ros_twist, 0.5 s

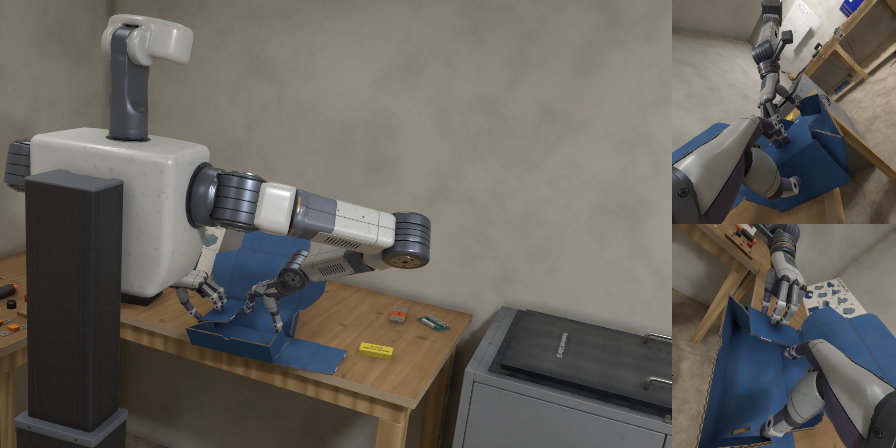R 437 -157 928, 20 4 -98, 48 87 14, 96, tips 14 -13 122, 24 104 125, 6 110 124, -10 41 66, -21 39 59. L 434 -7 924, 23 -51 -83, -1 85 -53, 51, tips 15 -13 124, 24 -78 125, 6 -80 125, -10 -40 66, -22 -39 60. Base. Camera -1101 -705 1630, 94 24 -26, 27 -96 10

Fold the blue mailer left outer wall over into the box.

right_twist: {linear: {x: -0.006, y: -0.029, z: 0.061}, angular: {x: 0.86, y: 0.12, z: -0.20}}
right_gripper: {position: 0.096}
right_thumb: {thumb_x: 0.003, thumb_y: 0.003, thumb_z: 0.003}
right_index: {index_x: 0.000, index_y: 0.000, index_z: 0.000}
right_middle: {middle_x: 0.002, middle_y: -0.003, middle_z: 0.002}
right_ring: {ring_x: 0.000, ring_y: 0.000, ring_z: 0.000}
right_little: {little_x: 0.000, little_y: 0.000, little_z: 0.000}
left_twist: {linear: {x: 0.000, y: 0.000, z: 0.000}, angular: {x: 0.00, y: 0.00, z: 0.00}}
left_gripper: {position: 0.048}
left_thumb: {thumb_x: 0.000, thumb_y: 0.000, thumb_z: 0.000}
left_index: {index_x: -0.002, index_y: -0.003, index_z: 0.002}
left_middle: {middle_x: 0.000, middle_y: 0.000, middle_z: 0.000}
left_ring: {ring_x: 0.000, ring_y: 0.000, ring_z: 0.000}
left_little: {little_x: 0.000, little_y: 0.000, little_z: 0.000}
cmd_vel: {linear: {x: 0.000, y: 0.000}, angular: {z: 0.000}}
